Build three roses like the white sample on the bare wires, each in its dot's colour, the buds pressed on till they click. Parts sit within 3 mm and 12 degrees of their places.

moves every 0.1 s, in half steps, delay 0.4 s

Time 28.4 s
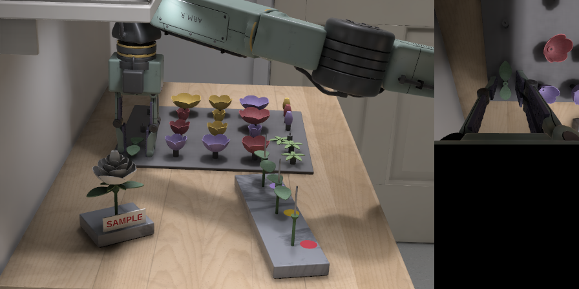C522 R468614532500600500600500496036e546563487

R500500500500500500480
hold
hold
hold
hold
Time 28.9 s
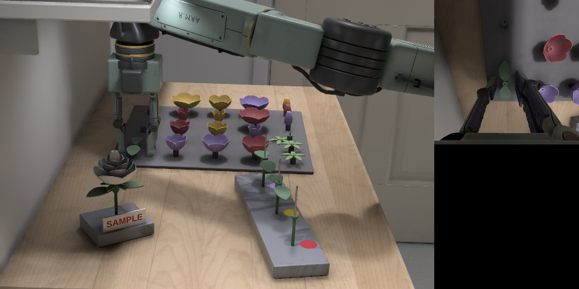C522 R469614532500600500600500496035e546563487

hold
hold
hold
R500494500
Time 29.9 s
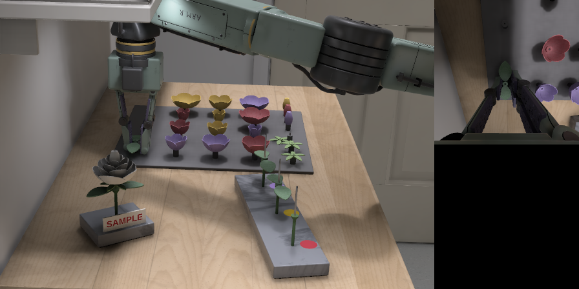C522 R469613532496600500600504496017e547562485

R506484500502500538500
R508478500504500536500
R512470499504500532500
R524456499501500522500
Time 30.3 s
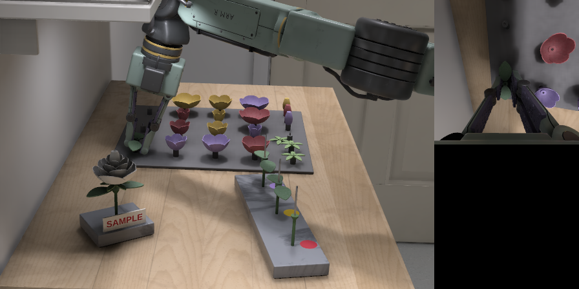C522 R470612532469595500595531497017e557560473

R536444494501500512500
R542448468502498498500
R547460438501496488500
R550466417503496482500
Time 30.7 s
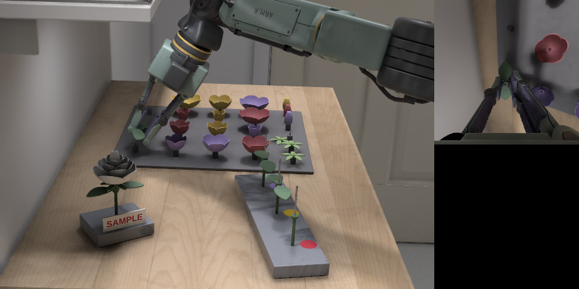C522 R473605532448585502585552497017e566557465

R554466413503496482500
R554464411501494482500
R554464411501494480500
R554468411501494480500
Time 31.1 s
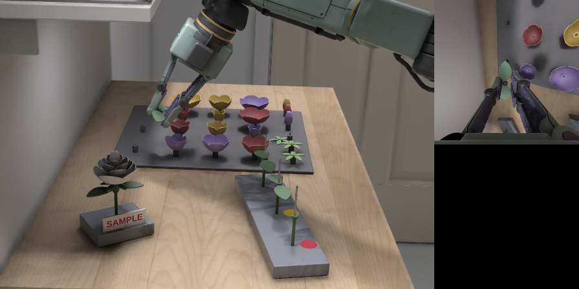C522 R483595521452588502588548500017e577554458

R552472413501494480500
R554476411501494480500
R556480411501494480500
R556486409501494480500
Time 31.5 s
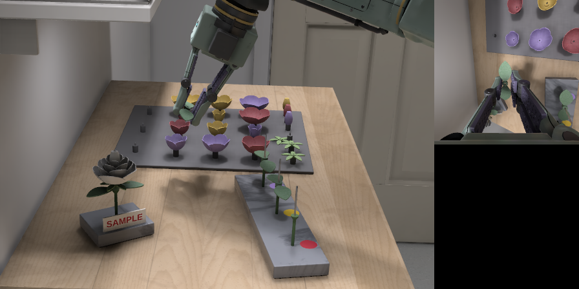C522 R494588503463593501593537504017e590552453

R556494409501494480500
R556500407501494480500
R556504411501494480500
R556508411499494480500
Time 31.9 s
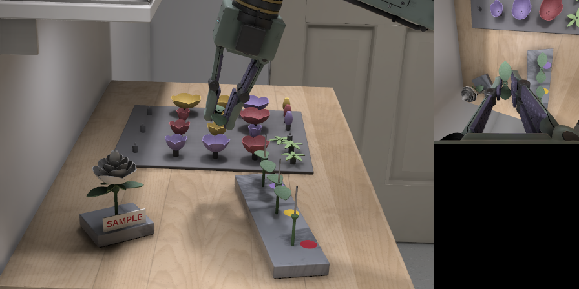C522 R506583484475597501597524508017e600551449

R554512413499494482500
R548516422499496484500
R541520434499496486500
R526526457500496490500
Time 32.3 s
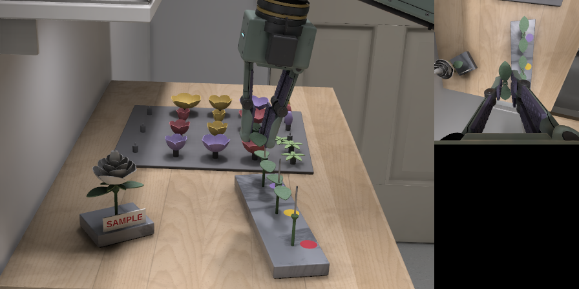C522 R518584465489599501599511513017e608552447

R515530475498498494500
R508522490
R502508498
hold
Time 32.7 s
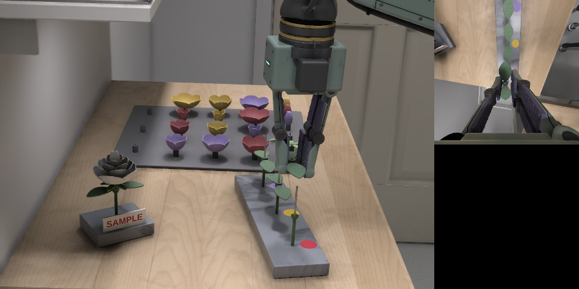C522 R526588451499600501599501516017e613554445

hold
R498504500
R498508500
R498510500
R500510500
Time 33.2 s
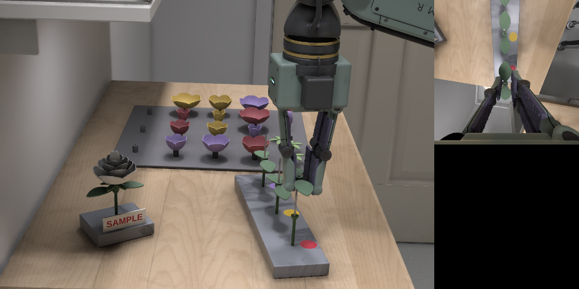C522 R527591450500600500599500516017e614555445

R500510500
R500510500
R500516500
R500522500
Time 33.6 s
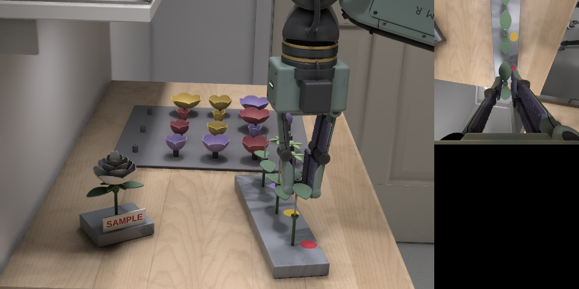C522 R527592450500600500599500516017e614556445

R500526500
R500526500
R500526500
R500522500
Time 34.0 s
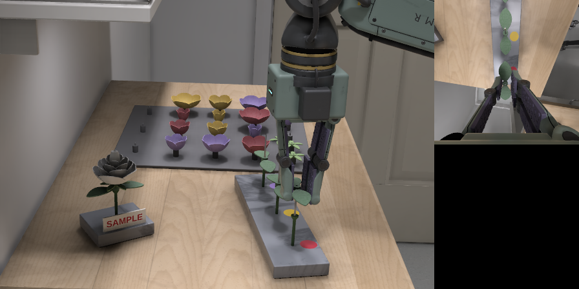C522 R527595450500600500599500516017e614558444

R500516500
R500510500
hold
hold
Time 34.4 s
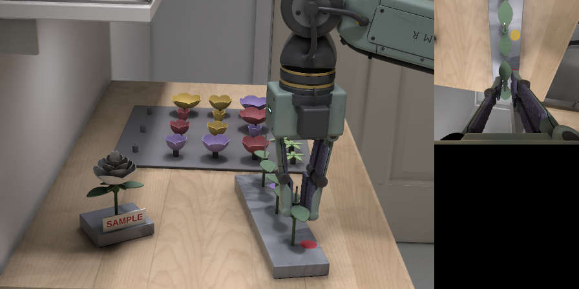C522 R527601450500600500599500516017e615561443

hold
R500500500500500500519
hold
hold
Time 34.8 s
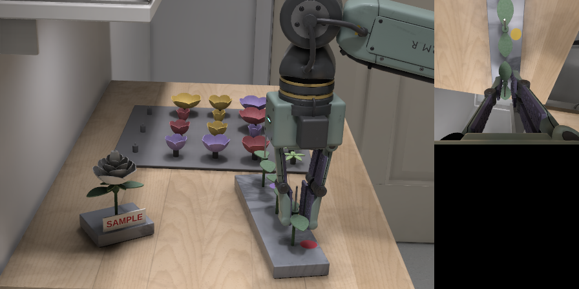C522 R527603450500600500599500516017e615561443

hold
hold
hold
R500484500
R500460500
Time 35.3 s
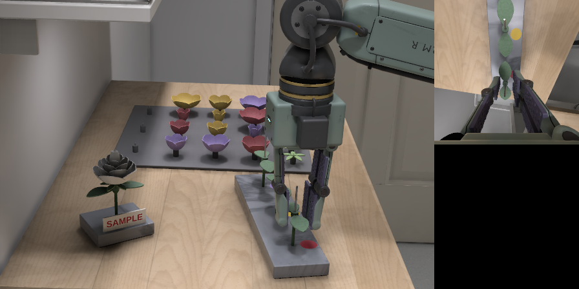C522 R527603450500600500599500516033e615561443

R500434504500498500500
R500412508500494500500
R502418532500478500510
R505452570500454498500
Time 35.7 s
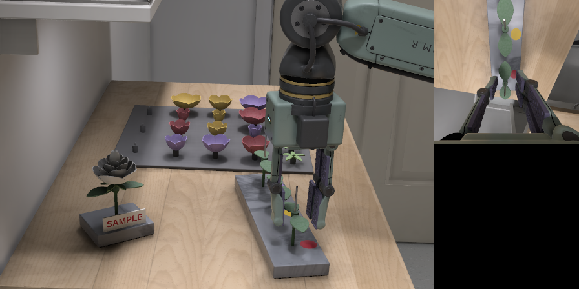C522 R527600450500600500599500516036e615559444

R509484596500438498500e496478510
R509496606500430500500e492494504
R509500608502428500500e486500503
R509502604502430500500e480496505
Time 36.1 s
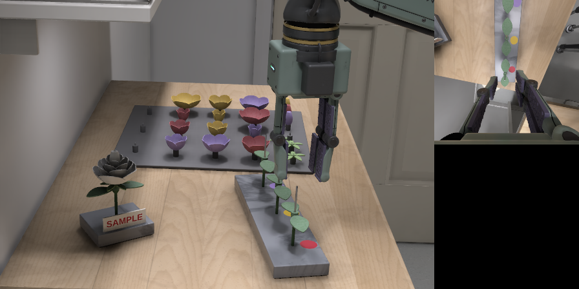C522 R527585455500600500596500527037e613550447

R509502604502430500500e474494507
R509504604500430500500e470490509
R509508606500428500500e460496510
R509514608502428500500e452502510
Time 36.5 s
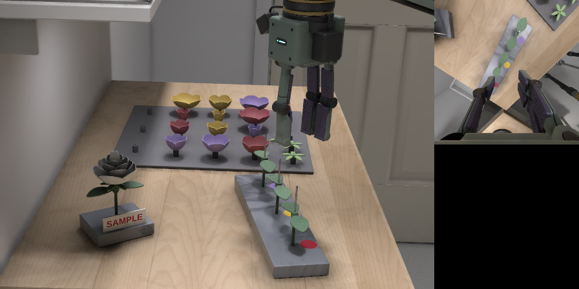C522 R529584477500600500571500571046e610549448

R509520604502428500500e453496514
R509526604502428500500e449492518
R509532604502430500500e445496521
R509538598502434500500e439506521
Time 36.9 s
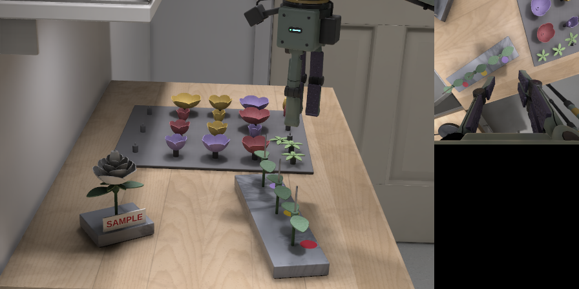C522 R531585499500600499526501596046e602547451

R508542588502440500500e437514521
R506544574502450500500e441520519
R505544552502464500500e459516514
R503544530500478500500e472520505
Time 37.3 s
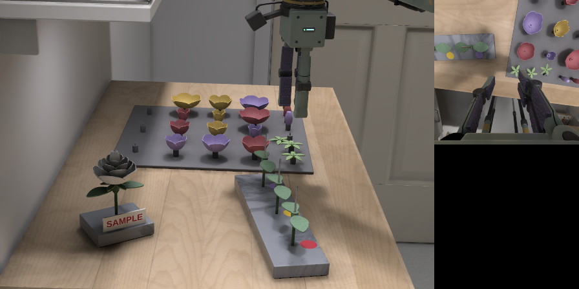C522 R533591521500600499476501597046e590546455

R501532514500490500500e482524497
R500516504
hold
hold
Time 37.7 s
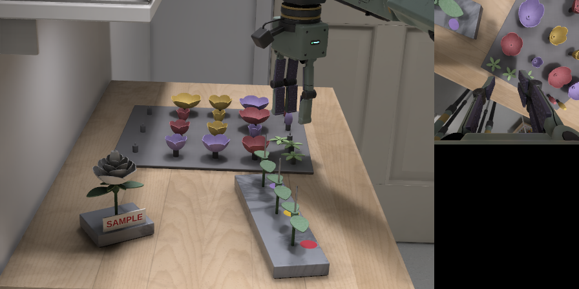C522 R535600535500600500446501584046e581549458

R500500500
R500508500
R500522498
R500530498
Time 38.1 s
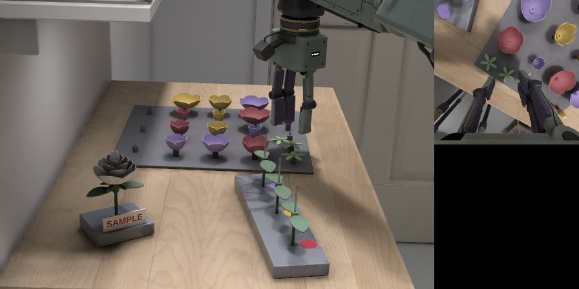C522 R535603536501600500444501583046e579551458

R500528498
R502526500
R502524500
R500518500
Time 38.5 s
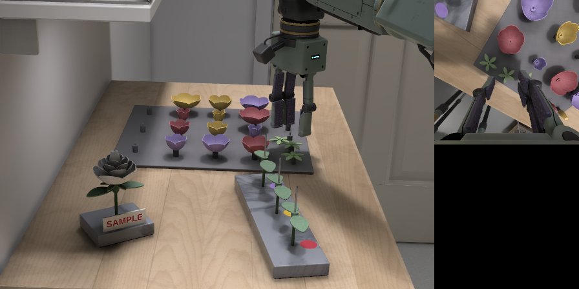C522 R535606536501600500444501583046e579553458

hold
hold
R500500500500500502490
R500500500
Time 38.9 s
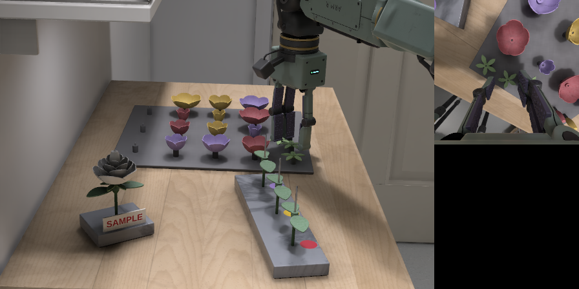C522 R535612535501600500444501583046e579555457

hold
hold
hold
hold
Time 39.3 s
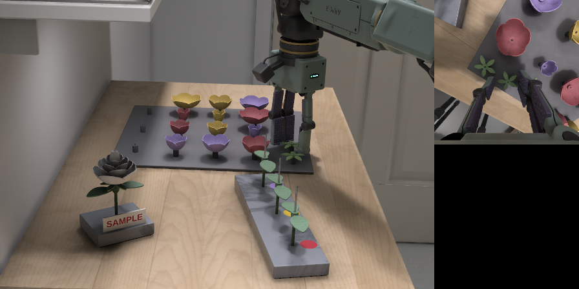C522 R535612535500600500444500583044e579555457

R500494500
R500482500
R500460500
R498440496
R495426474500496498500
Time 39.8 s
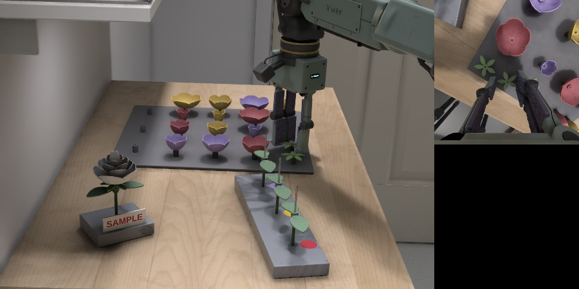C522 R535612535500600500444500583037e579554457

R489420448500494498500e533488486
R486432423500494500500
R483448403500492500500
R481464395500490500500
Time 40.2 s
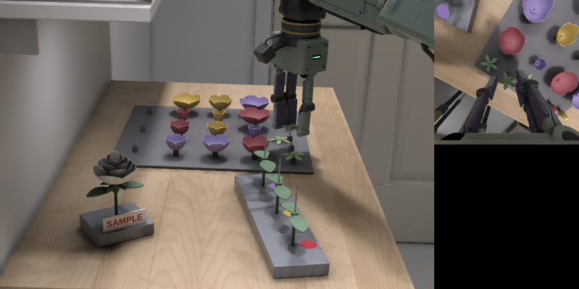C522 R534600533500600500443500582037e582550457

R481470391500490500500
R479476389498492500500
R479482389498492500500
R479492387498490500500e539500488
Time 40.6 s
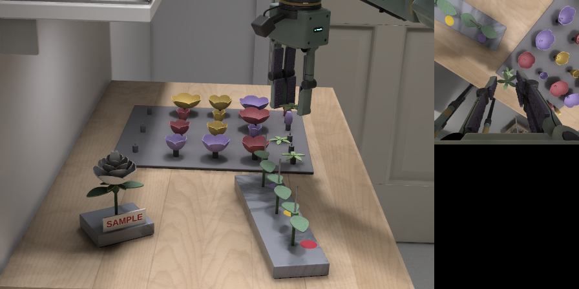C522 R531588515500600501439500579037e592551452

R480500387498490500500e542488494
R483504397498490500500
R486510415498492500500
R489524440
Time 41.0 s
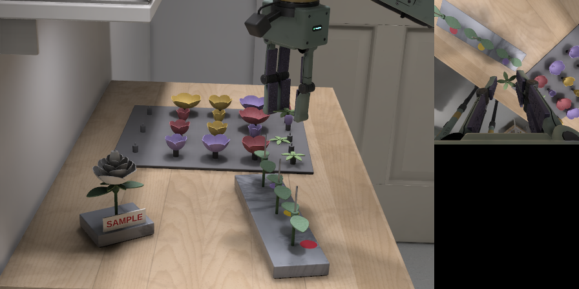C522 R527584491500600501434500575037e601553449

R492532466498498500500
R495522484
hold
hold
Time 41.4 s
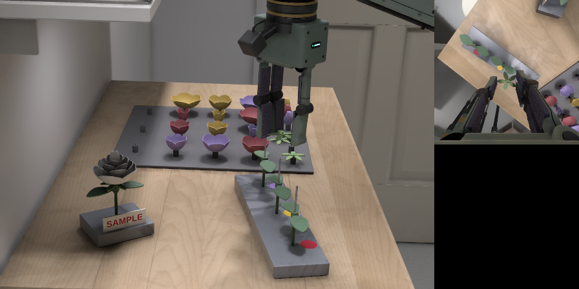C522 R524586473500600501430500571037e605553447

R500500502
hold
R500504502
R500508502
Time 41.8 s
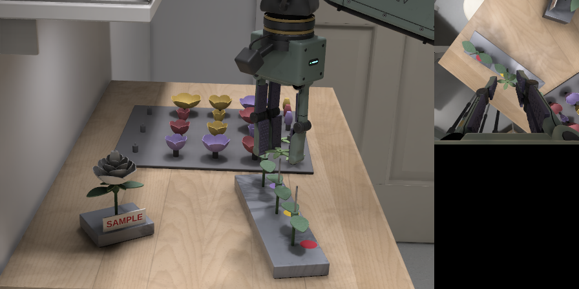C522 R523589471500600500429500571037e606555447

R500510502
R500510500
R500510500
R500510500
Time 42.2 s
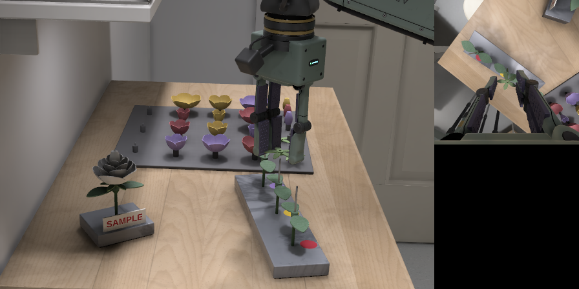C522 R523590471500600500429501571037e606555446

R500518500
R500526500
R500530500
R500528500
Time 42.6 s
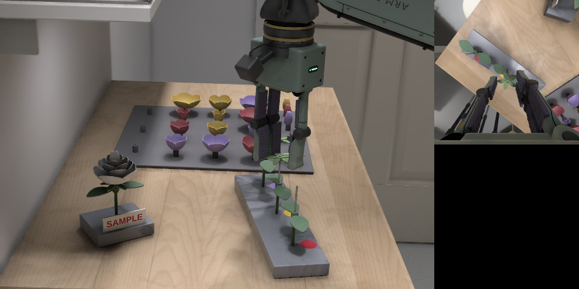C522 R523592471500600500429500571037e606556446

R500520500
R500510500
hold
hold
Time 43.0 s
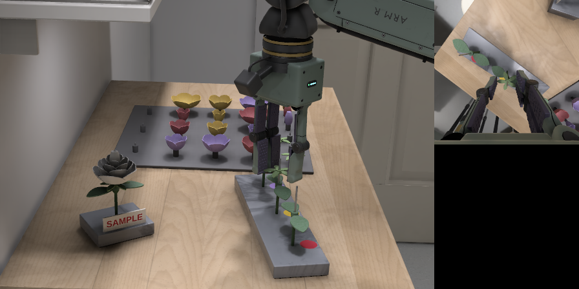C522 R523598471500600500429500571037e607559445

hold
R500498500500500500509
hold
hold
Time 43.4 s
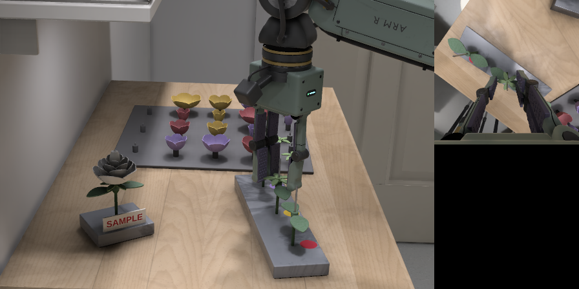C522 R523599471500600500429501571037e607559445

hold
R500488500
R500464500
R502438508
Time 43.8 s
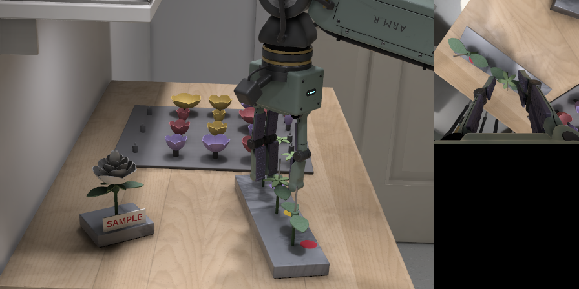C522 R523599471500600500429501571046e607559445

R503426524500504500500
R505436552500508500489
R506468582500514500500
R509494600500516500500
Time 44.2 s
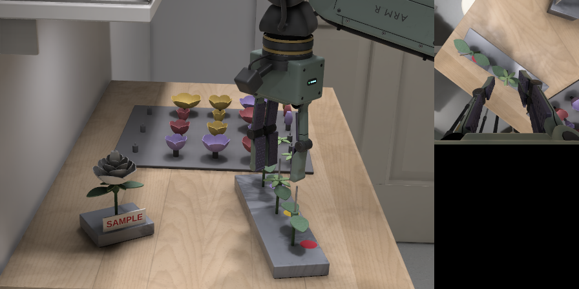C522 R523592472500600500429500571046e606556446

R511504606502518500500
R511506604502518500500
R511510604502518500500
R509514604500516500500e451494520
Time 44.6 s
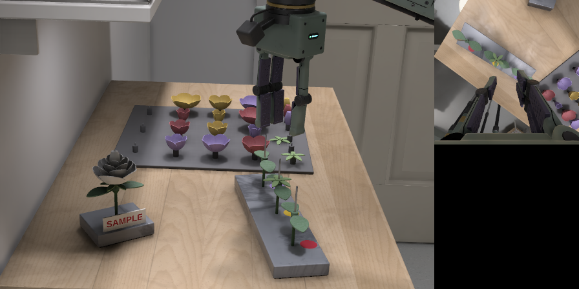C522 R525584487500600499436500577035e602550449

R509518604500516500500
R509524604502518500500
R511528600502516500500
R511530600502516500500
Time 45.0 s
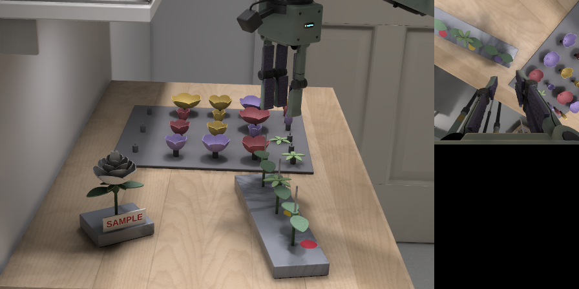C522 R527586509500600499446500584035e594548453

R509532598502516500500e430514533
R508536590502516500500e422534534
R507538572502512500500e437530529
R507540552500508500500
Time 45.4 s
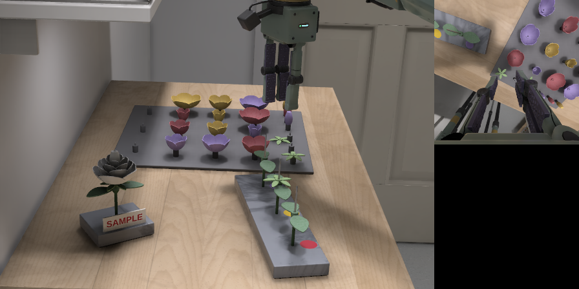C522 R529591531500600499457501590035e582546460

R504540532500506500500
R501532514
R500516504
hold
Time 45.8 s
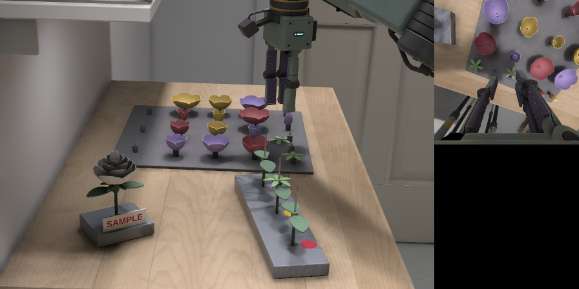C522 R531599546500600499465501594035e569550466

hold
hold
R500514500
R500526500
